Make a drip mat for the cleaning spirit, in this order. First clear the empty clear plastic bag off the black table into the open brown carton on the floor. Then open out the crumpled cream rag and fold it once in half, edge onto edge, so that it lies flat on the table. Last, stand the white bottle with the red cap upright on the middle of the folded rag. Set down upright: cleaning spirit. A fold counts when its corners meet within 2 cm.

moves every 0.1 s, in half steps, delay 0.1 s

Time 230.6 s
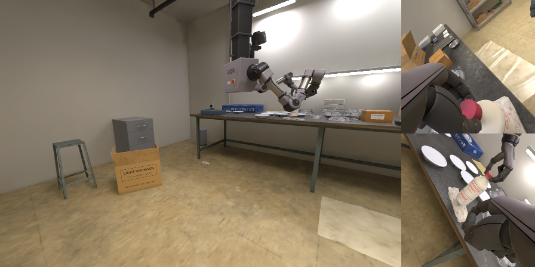C512 R736504597514599504518493598000t533578594i526610621m505540564r489538558l473536554e672512551 L752499679500600500426500567027t516475624i522434625m505433625r488457555l472460551e663473677

hold
L502504500
L504512500
L504518502
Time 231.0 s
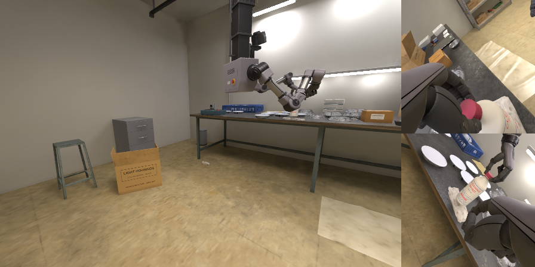C512 R736504597514599504518493598000t533578594i526610621m505540564r489538558l473536554e672512551 L752500679500600500426500567027t516475624i522434625m505433625r488457555l472460551e663473677

L504516502
L502508500
hold
hold
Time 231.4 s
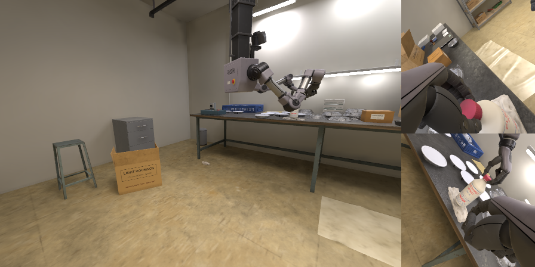C512 R736504597514599504518493598000t533578594i526610621m505540564r489538558l473536554e672512551 L753503680500600500426500567027t516475624i522434625m505433625r488457555l472460551e663474677

L500500500
L500504500
L500506500
L500508500
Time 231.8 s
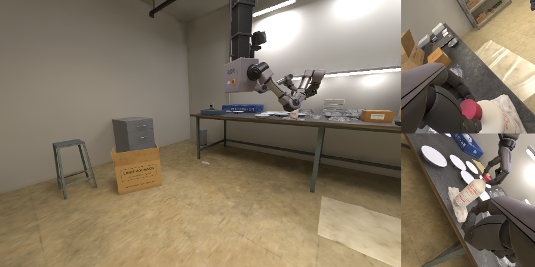C512 R736504597514599504518493598000t533578594i526610621m505540564r489538558l473536554e672512551 L753503680500600500426500567027t516475624i522434625m505433625r488457555l472460551e662474677

L502508500
L502508500
L500506500
L500508500
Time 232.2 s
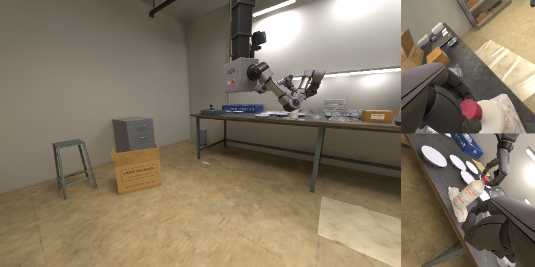C512 R736504597514599504518493598000t533578594i526610621m505540564r489538558l473536554e672512551 L753505680500600500426500567027t516475624i522434625m505433625r488457555l472460551e662475677

L500508500
L500508500t504461483
L500508500
L500508500
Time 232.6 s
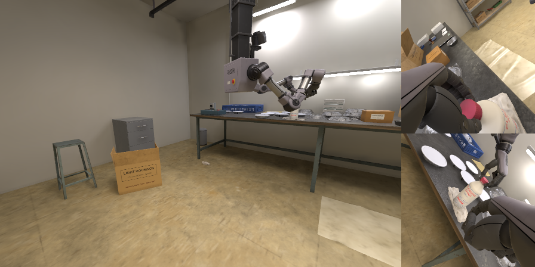C512 R736504597514599504518493598000t533578594i526610621m505540564r489538558l473536554e672512551 L753507680500600500426500567027t515475624i522434625m505433625r488457555l472460551e662476677

L500498500
hold
hold
hold
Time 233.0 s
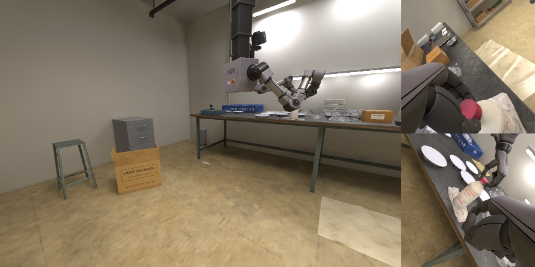C512 R736504597514599504518493598000t533578594i526610621m505540564r489538558l473536554e672512551 L753507680500600500426500567027t515475624i522434625m505433625r488457555l472460551e662476677

hold
hold
L500500500
L500502500t503470490i499515496m500516494
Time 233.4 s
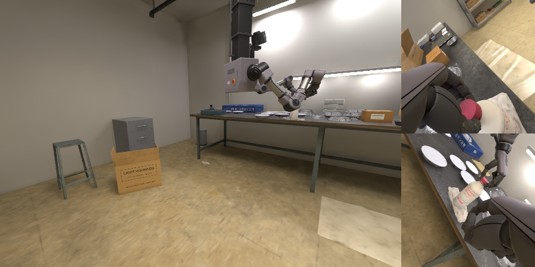C512 R736504597514599504518493598000t533578594i526610621m505540564r489538558l473536554e672512551 L753507680500600500426500567027t515475624i522434625m505433625r488457555l472460551e662476677

Lt501489498i500505499m500506498
L500502500t500501500i500500499m500499500
Li500499500
hold
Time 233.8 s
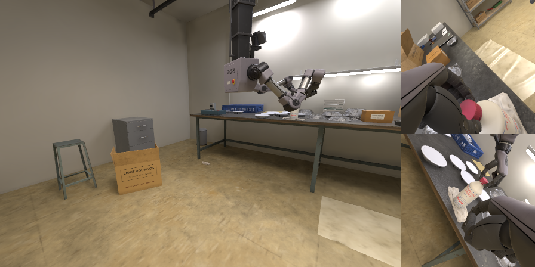C512 R736504597514599504518493598000t533578594i526610621m505540564r489538558l473536554e672512551 L753507680500600500426500567030t515477625i522433625m505432626r488457555l472460551e662476677

Lt500500499i500499500m500499500
Lt500502500i500497500m500497500
Lt500506500i501493500m500493500r500501503l500501502
Lt500508500i501491500m500491500r500501505l500501504
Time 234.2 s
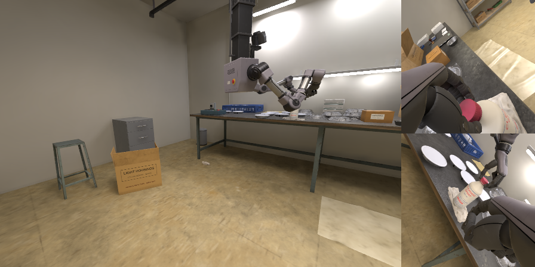C512 R736504597514599504518493598000t533578594i526610621m505540564r489538558l473536554e672512551 L753508680500600500426500567035t515479624i523430625m505429626r488457556l472460551e662476677

Lt500508500i501490500m500491500r500501505l500501504
Lt500508500i501490500m500491500r500501506l500501505
Lt500507500i501492500m500493500r500501505l500501504
Li500496500r500501504l500501503
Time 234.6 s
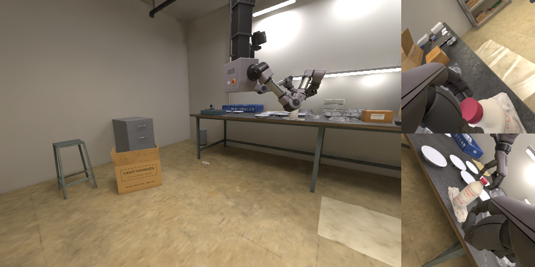C512 R736504597514599504518493598000t533578594i526610621m505540564r489538558l473536554e672512551 L753508680500600500426500567057t515489624i524417626m505417626r489459563l473462557e662476677

Ll500501502
hold
hold
L500492500
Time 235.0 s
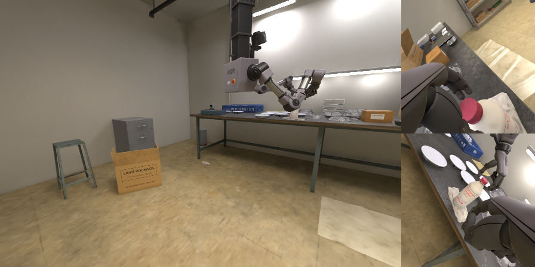C512 R736504597514599504518493598000t533578594i526610621m505540564r489538558l473536554e672512551 L753508680500600500426500567063t515492624i524414626m505414626r489460566l473463559e662476677

L500484500
L500472500
L498460502
L489450505
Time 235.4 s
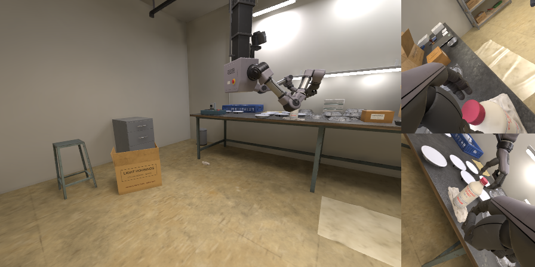C512 R736504597514599504518493598000t533578594i526610621m505540564r489538558l473536554e672512551 L753503680500600500426500567063t515492624i524414626m505414626r489460566l473463560e662474677

L478444511
L461448521498500500500
L446454531496498498500
L431466540493492495500
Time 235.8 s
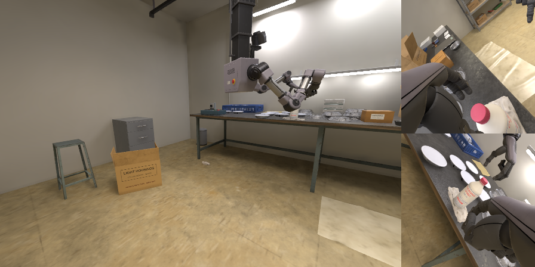C512 R736504597514599504518493598000t533578594i526610621m505540564r489538558l473536554e672512550 L747492683501600499426501567063t515492624i524414626m505414626r489460566l473463560e661478679

L420476542489488493500
L414488544485486490500
L409492547481482488500
L409496549479480487500
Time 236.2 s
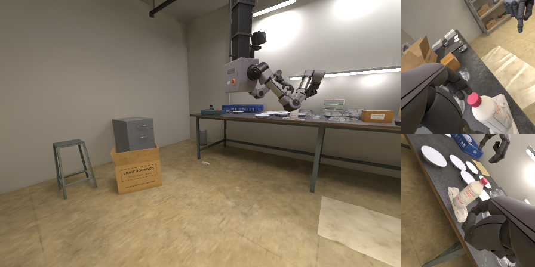C512 R736504597514599504518493598000t533578594i526610621m505540564r489538558l473536554e672512550 L732487690508599493421511561063t515492624i524414626m505414626r489460566l473463560e655490683

L411498547481480488500
L420498540483484490500
L429498535483486490500
L448500526487490492500
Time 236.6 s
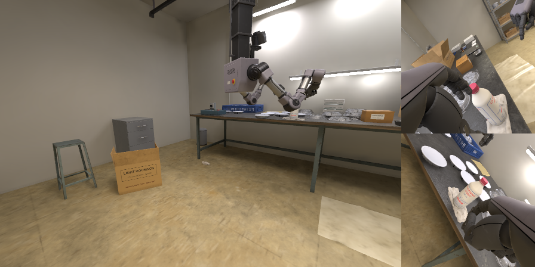C512 R736504597514599505518493598000t533578594i526610621m505540564r489538558l473536554e672512550 L712486700521596481415527546063t515492624i524414626m505414626r489460566l473463560e635508700

L468500516492494497500
L485500506
L498500502498500500500
hold
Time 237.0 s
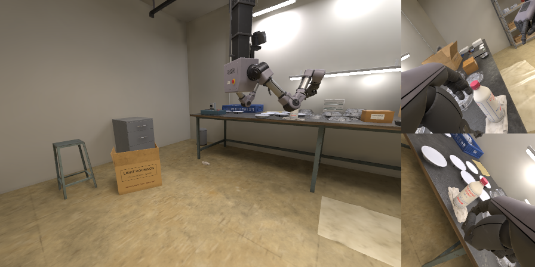C512 R736504597514599504518493598000t533578594i526610621m505540564r489538558l473536554e672512550 L706485703524594477414532541063t515492624i524414626m505414626r489460566l473463560e629511706

hold
hold
hold
hold
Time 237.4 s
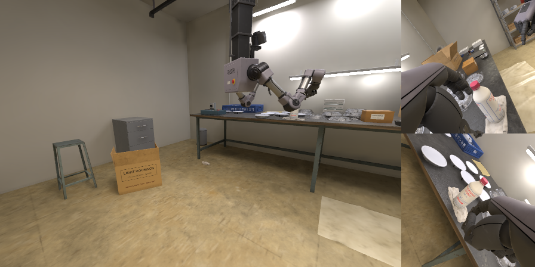C512 R736504597514599504518493598000t533578594i526610621m505540564r489538558l473536554e672512551 L707486703524594477414532541063t515492624i524414626m505414626r489460566l473463560e629511706

hold
hold
hold
hold
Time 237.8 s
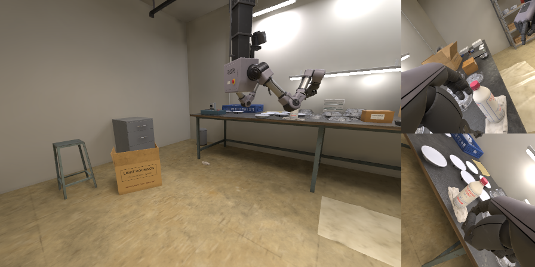C512 R736504597514599504518493598000t533578594i526610621m505540564r489538558l473536554e672512551 L707486703524594477414532541063t515492624i524414626m505414626r489460566l473463560e629511706

hold
hold
hold
hold
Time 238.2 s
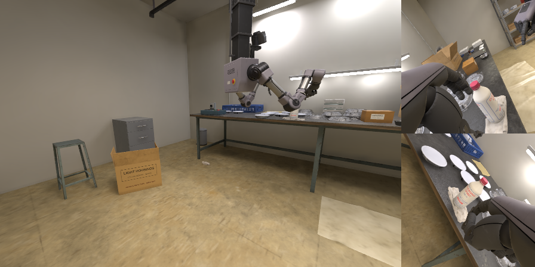C512 R736504597514599504518493598000t533578594i526610621m505540564r489538558l473536554e672512551 L707486703524594477414532541063t515492624i524414626m505414626r489460566l473463560e629511706

done
